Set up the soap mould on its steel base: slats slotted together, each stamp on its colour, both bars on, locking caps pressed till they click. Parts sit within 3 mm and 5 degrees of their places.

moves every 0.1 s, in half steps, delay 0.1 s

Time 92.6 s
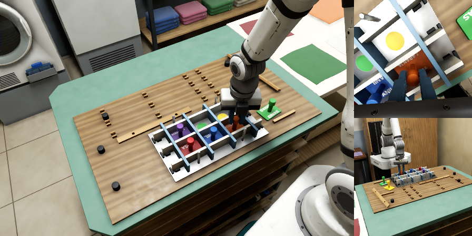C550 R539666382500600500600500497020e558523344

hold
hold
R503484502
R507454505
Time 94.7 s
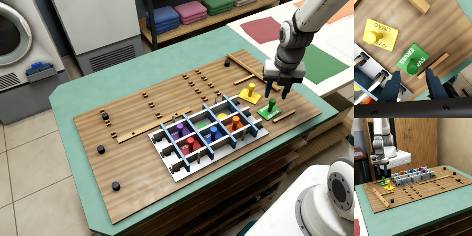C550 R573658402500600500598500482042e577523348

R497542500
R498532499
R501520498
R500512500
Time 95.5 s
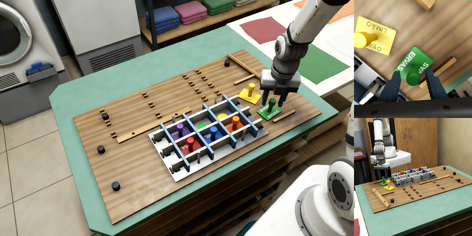C550 R573668402500600500598500482042e576528356

hold
hold
hold
hold
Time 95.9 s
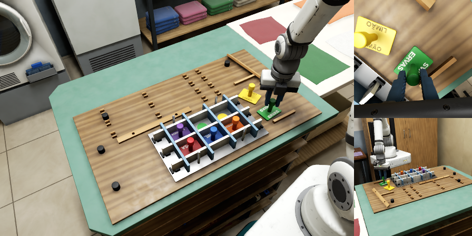C550 R573668402500600500598500482021e576528356

hold
R500494500
R500472500
R500446500
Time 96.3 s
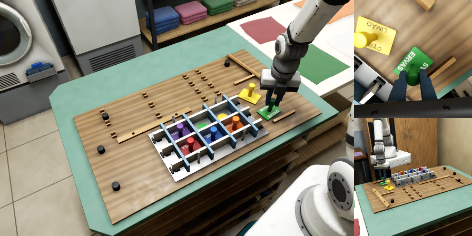C550 R573667402500600500598500482020e576528356

R501418498
R495404497
R468412490500502500500
R436432484500504500500
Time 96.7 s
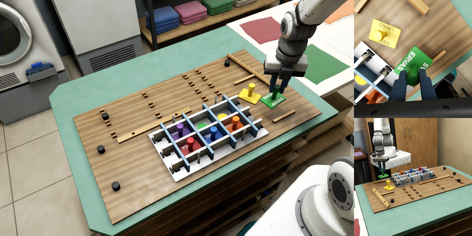C550 R572649402500600500598500482020e577520343

R411462476499504502500
R399486473499506502500
R396498471499506502500
R393500471499506502500
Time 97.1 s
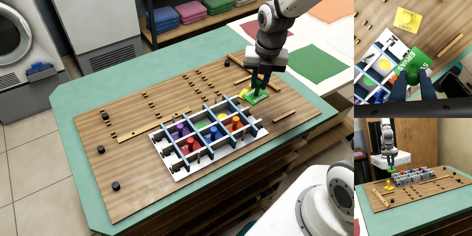C550 R553642396501600500598499478020e572517333

R393500471499506502500
R393502471500506503500
R395506472500506503500
R398512472499506502500
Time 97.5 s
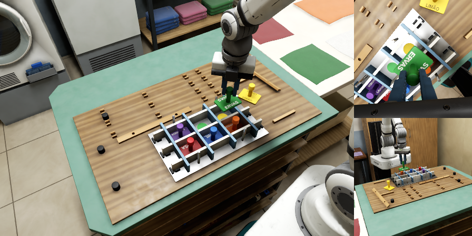C550 R530642390500600500597500474020e564518332

R416530477499506502500
R438546483
R467544491
R488530496
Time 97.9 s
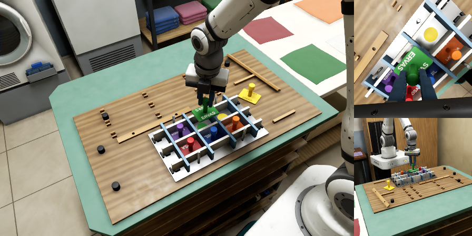C550 R514649386500600500596500471020e554521335

R498516499
R500508500
hold
hold
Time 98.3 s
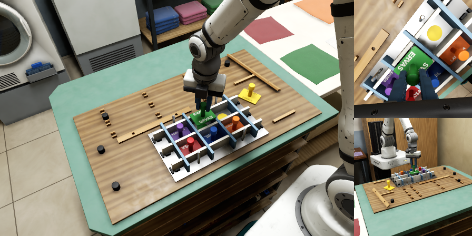C550 R513652386500600500596500471020e551523338

hold
R500506500
R500514500
R501518498
R501520498
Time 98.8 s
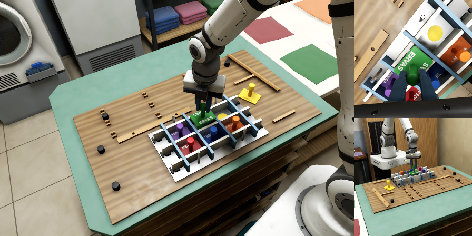C550 R513654386500600500596500471020e550523339

R500530500
R500538500
R500542500
R500538500
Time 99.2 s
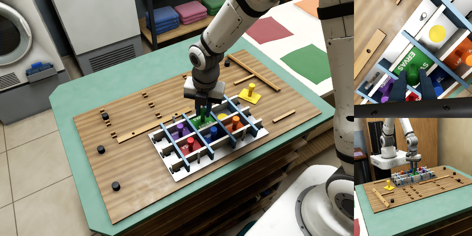C550 R513660386500600500596500471020e548526342

R500524500
hold
hold
hold
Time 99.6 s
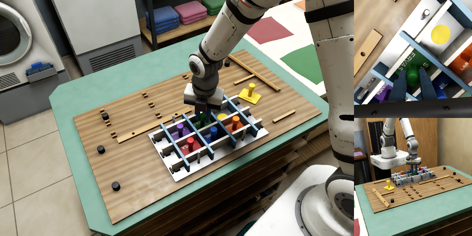C550 R513666386500600500596500471020e545529345

R500500500500500500514
hold
hold
hold
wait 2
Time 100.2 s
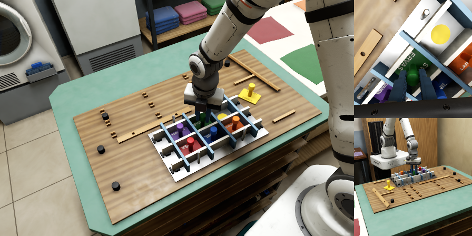C550 R513666386500600500596500471020e545529345

hold
hold
R502494501
R507466505
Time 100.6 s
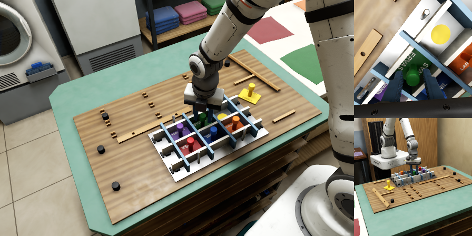C550 R513666386500600500596500471034e545529345

R516438512500500500508
R544438531500502500500
R571458552500504500500
R585480567498506499500
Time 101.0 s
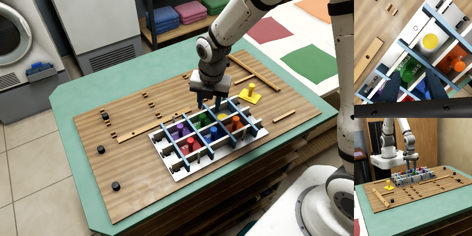C550 R520655390500600500595500470042e552524341

R590492571501506498500
R591498569501506498500
R591500569501506498500
R590502571501506498500
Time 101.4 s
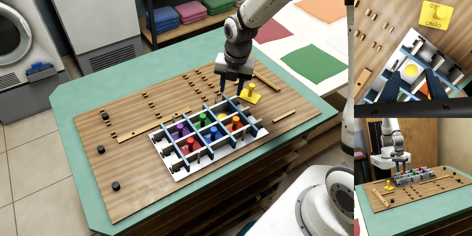C550 R539653405500600500594500466042e561524346

R589506568
R578514560500504500500
R560522547
R535524527501502498500
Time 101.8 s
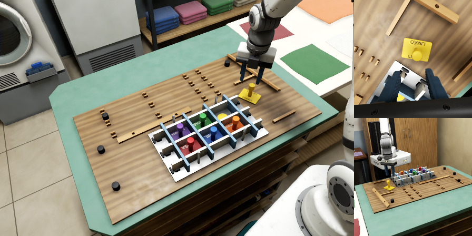C550 R556655419499600500593501463042e569528354

R515520510
R503510502
hold
hold
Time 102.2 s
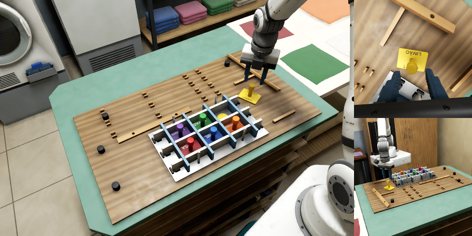C550 R560658421500600500593500462042e570530359

hold
R499520502
R499538502
R497542500
R497530500
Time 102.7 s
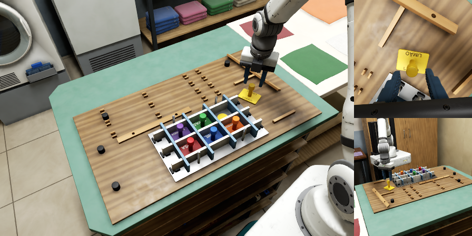C550 R559663421500600500593500462042e570532361

R500520500
R502512501500500500468
hold
hold
